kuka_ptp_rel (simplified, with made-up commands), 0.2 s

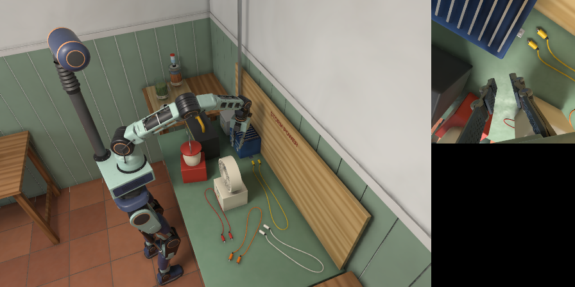R joints 32 57 38 73 -32 67 -24, 599 -102 963, -11 4 -99, 54 -84 -10, 30. Torso joints 437. Base. Camera -112 -1129 2149, 35 64 -69, 85 -53 -5

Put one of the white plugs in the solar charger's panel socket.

PTP_REL {A1 3.87, A2 1.03, A3 0.20, A4 -1.35, A5 -1.64, A6 0.43, A7 -10.78}
